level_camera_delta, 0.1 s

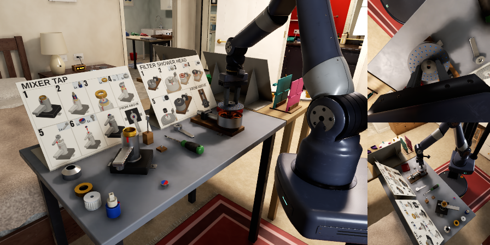R 202 337 995, -1 100 0, -92 -1 -40, 37. Base. Camera 1271, 0 40 92, 100 -1 0

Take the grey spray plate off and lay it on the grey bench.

R484485470500494500491 B500500500
